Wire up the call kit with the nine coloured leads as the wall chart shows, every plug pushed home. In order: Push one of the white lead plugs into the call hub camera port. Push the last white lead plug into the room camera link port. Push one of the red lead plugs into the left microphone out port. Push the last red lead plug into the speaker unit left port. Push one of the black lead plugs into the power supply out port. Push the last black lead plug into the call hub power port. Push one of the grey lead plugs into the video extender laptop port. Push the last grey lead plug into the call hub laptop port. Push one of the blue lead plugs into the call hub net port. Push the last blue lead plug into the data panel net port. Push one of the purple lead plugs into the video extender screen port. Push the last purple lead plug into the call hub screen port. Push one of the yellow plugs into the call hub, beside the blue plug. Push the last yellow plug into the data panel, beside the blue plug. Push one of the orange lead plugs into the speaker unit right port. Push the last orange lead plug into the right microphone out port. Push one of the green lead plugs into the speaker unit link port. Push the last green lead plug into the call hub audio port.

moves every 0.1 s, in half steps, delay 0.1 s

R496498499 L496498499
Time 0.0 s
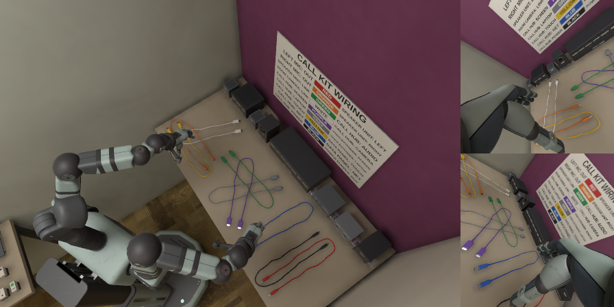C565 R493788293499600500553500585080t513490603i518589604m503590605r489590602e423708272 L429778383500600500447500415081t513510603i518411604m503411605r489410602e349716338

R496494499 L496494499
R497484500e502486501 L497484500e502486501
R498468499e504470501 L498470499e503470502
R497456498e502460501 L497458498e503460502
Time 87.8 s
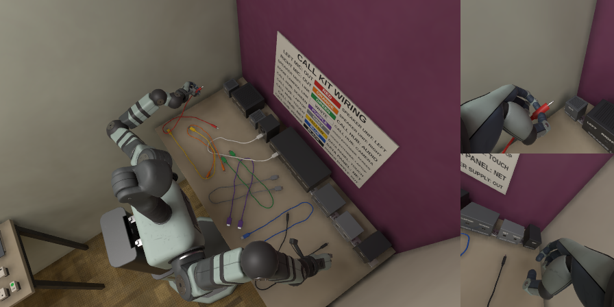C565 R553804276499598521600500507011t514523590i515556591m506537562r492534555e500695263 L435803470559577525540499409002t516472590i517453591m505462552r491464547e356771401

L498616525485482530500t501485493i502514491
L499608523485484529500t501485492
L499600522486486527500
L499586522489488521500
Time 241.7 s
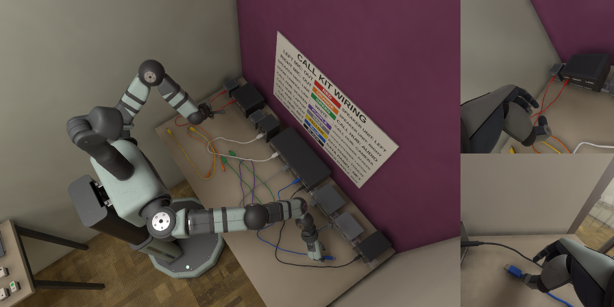C565 R565839282550586493484502401016t512520604i513560605m505536562r492534556e496756304 L451804438520598505525500403010t514477591i515445592m506463562r491466555e411707420

R517528492
R517534492497502501500
R513532492e469600532
R509530494500500500500e464598514
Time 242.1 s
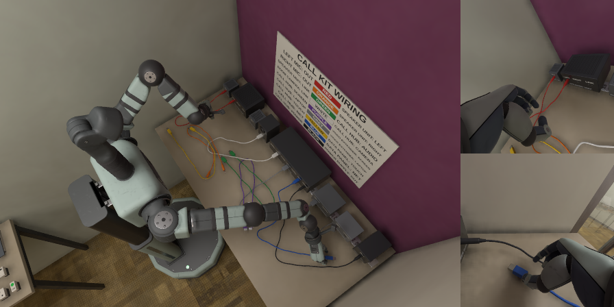C565 R570845280549587491483500401016t512520604i513560605m505536562r492534556e494768309 L451804438520598505525500403010t514477591i515445592m506463562r491466555e411707420

R506526502500498500500e470576499
R498526506e483544493
R493518503500500500500
R493510500
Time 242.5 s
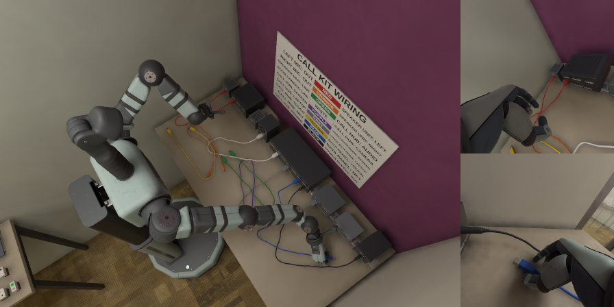C565 R571852280549587491483500401016t512520604i513560605m505536562r492534556e488783310 L451804438520598505524500403010t514477591i515445592m506463562r491466555e411707420

R494502498500500500500
Ri500499500
hold
hold
R494498498t500501500e505490503
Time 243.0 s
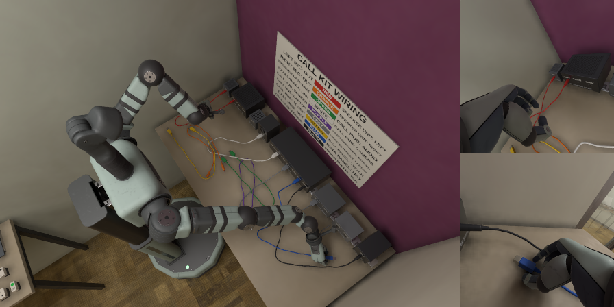C565 R571852280549587491483499401015t513520604i513560605m505536562r492534556e487784309 L451804438520598505525500403010t514477591i515445592m506463562r491466555e411707420

R496496499t500504500i500496500e508482506
R496496499
Rt500504500i500496500
Rt500504500i500495500
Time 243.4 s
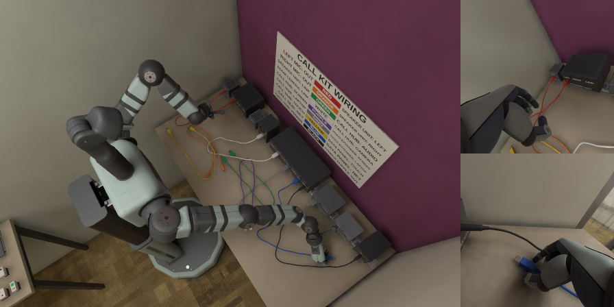C565 R572852280549587491484499401012t513522604i513557605m505536562r492534556e488782310 L451804438520598505525500403010t514477591i515445592m506463562r491466555e411707420

hold
Rt500503500i500495500
Rt500503500i500495500
Rt499503500i500495500
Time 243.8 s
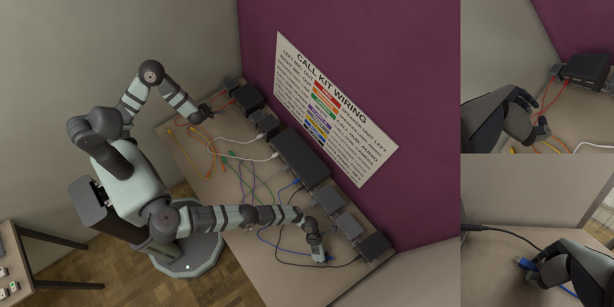C565 R571852279549587491483500401006t513526604i513553606m505536562r492534556e488782310 L451804438520598505524500403010t514477591i515445592m506463562r491466555e411707420

Rt499500500i500498499
Rt501510497i502488496m500500499r500500499
Rt503520492i504479491m500500497r500500497
Ri503482492
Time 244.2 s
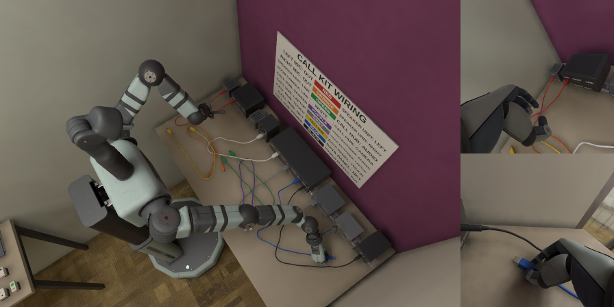C565 R571852279549587491483500401003t513527604i513550605m505536562r492534555e488782310 L451804438520598505525500403010t514477591i515445592m506463562r491466555e411707420

Rt501512496i502490496m500500497
Rm500500497r500500498
Ri502489496r500500498
Rm500500497r500500498
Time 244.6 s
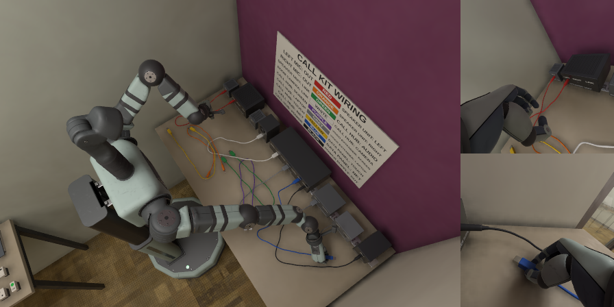C565 R572853279549587491483500401003t513528604i513550605m505537558r492534552e488782310 L451804438520598505525500403010t514477591i515445592m506463562r491466555e411707420

hold
Rm500500497r500500498
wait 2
R494494498m500501498r500501498
R491494499
hold
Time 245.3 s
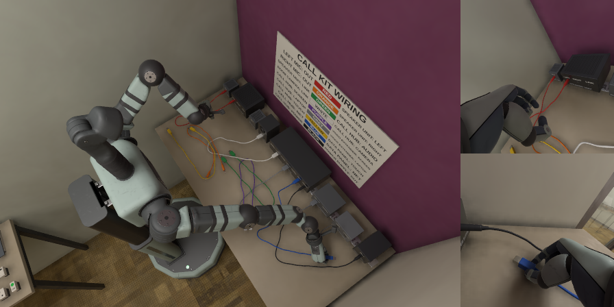C565 R571852279549587491483500401003t513528604i513550605m505537554r492534549e489781310 L451804438520598505525500403010t514477591i515445592m506463562r491466555e411707420

hold
Rr499501499
hold
R494492498
R494488498
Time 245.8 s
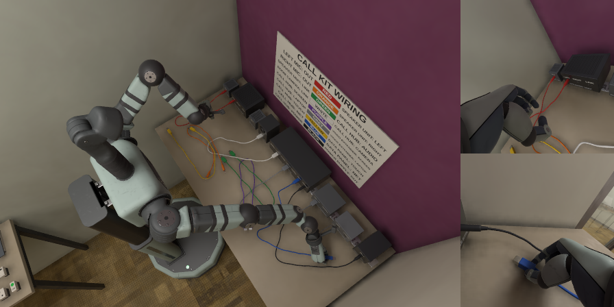C565 R571852279549587491484500401003t513528604i513550605m505538552r491536547e489781311 L451804438520598505525500403010t514477591i515445592m506463562r491466555e411707420

R496474499
R498454503501496498500
R497444515500484500500t501513496i502487496
R498444535500470500500
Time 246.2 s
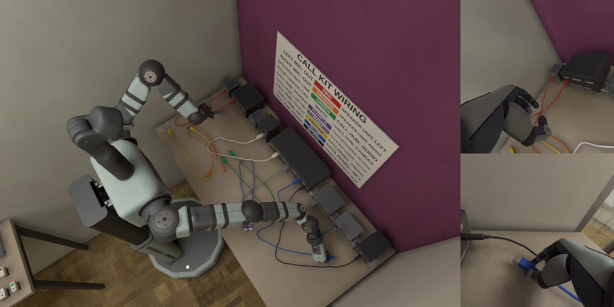C565 R572846280550587493486500401003t513528604i513550605m505538552r491536547e492772311 L451804438520598505525500403010t514477591i515445592m506463562r491466555e411707420

R493454546498458499500t502515494i503485494
R482470548498450499500t502518493i503482492
R467486541500446500500t502515495i502484494
R456496528500446500500t502518493i502482492
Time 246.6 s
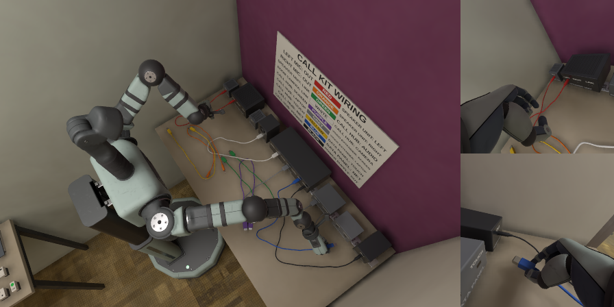C565 R570838290549587509520500402003t513528604i513550605m505538552r491536547e496748308 L451804438520598505525500403010t514477591i515445592m506463562r491466555e411707420

R458504522500454500500t502516494i503484494
R475512522501466498500t502513495i503487495
R496516519500480500500t501511496i502489496
R514518519
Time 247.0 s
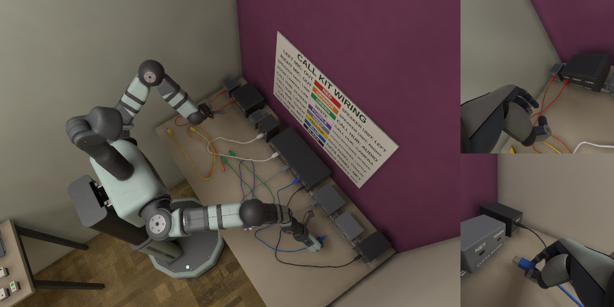C565 R563840296544586524548500412003t513528604i514550605m505538552r491536547e495739303 L451804438520598505525500403010t514477591i515445592m506463562r491466555e411707420

R519514518
R515506513
R507498507501500498500
hold
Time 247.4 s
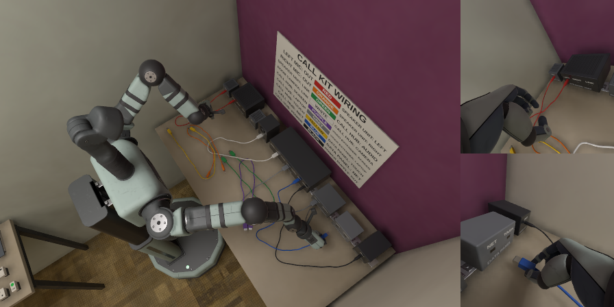C565 R567843299543587525550500413003t513528604i513550605m505538552r491536547e496744305 L451804438520598505525500403010t514477591i515445592m506463562r491466555e411707420

hold
hold
R497498501
hold
hold
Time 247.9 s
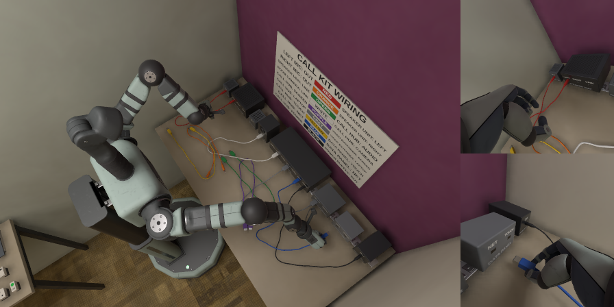C565 R567843299544586525550500413003t513528604i513550605m505538552r491536547e496744305 L451804438520598505525500403010t514477591i515445592m506463562r491466555e411707420

R499498502
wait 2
R497498501
hold
R499498502
R504498505499502502500
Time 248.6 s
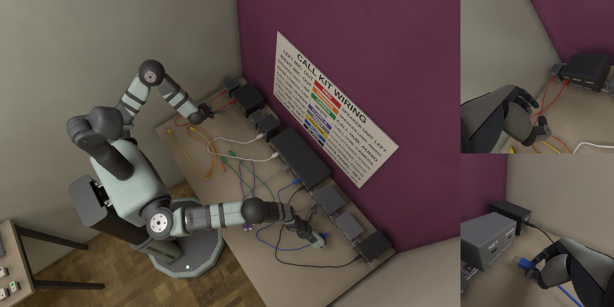C565 R568843299544586525550500413003t513528604i513550605m505538552r491536547e496744306 L451804438520598505525500403010t514477591i515445592m506463562r491466555e411707420

R511498512498504503500
R518500520498506503500
R520500524498506503500
R518498520
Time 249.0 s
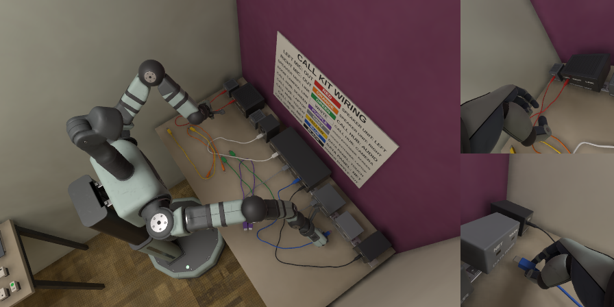C565 R571843301543588523547500412003t513528604i513550605m505538552r491536547e496747308 L451804438520598505524500403010t514477591i515445592m506463562r491466555e411707420

R512496511
hold
R499496502
hold
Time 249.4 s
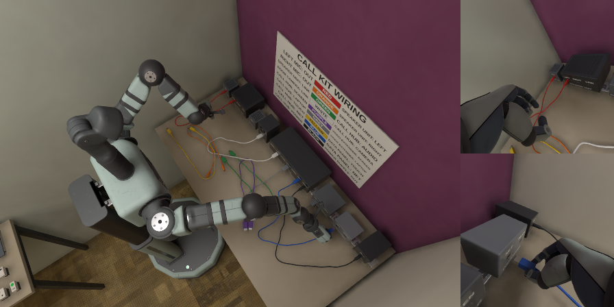C565 R574844304542588521546500411003t513528604i513550605m505538552r491536547e495750311 L451804438520598505525500403010t514477591i515445592m506463562r491466555e411707420

hold
hold
R501496503499500502500
R504496505
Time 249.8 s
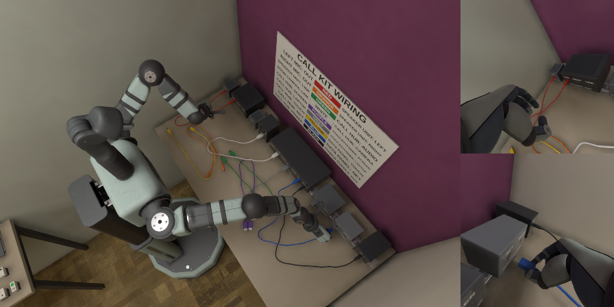C565 R574843304542588521546500411003t513528604i513550605m505538552r491536547e495750311 L451804438520598505524500403010t514477591i515445592m506463562r491466555e411707420

R507496507
R509496508
R509496508
R507498507
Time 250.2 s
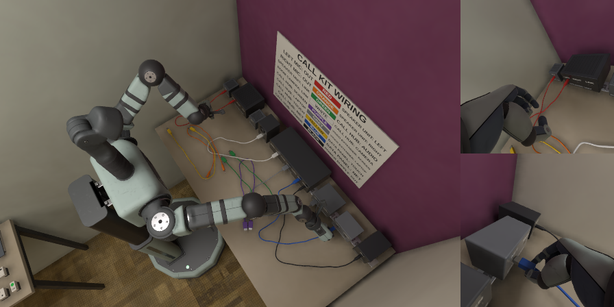C565 R577843306541589521546500411003t513528604i513550605m505538552r491536547e495752312 L451804438520598505525500403010t514477591i515445592m506463562r491466555e411707420

R504498505
R501496506500500500500t503512496i502487495
Rt504515495i503484494
Rt504517494i503482493
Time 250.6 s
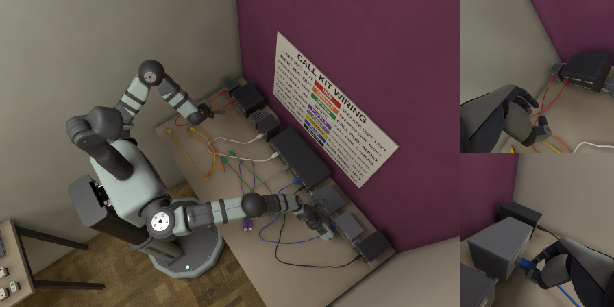C565 R577843306541589521546500411003t512528604i513550605m505538552r491536547e495754313 L451804438520598505524500403010t514477591i515445592m506463562r491466555e411707420

Rt504520492i504479491
Rt504522490i504477489
Rt504525489i505475488
Rt505527487i506472485
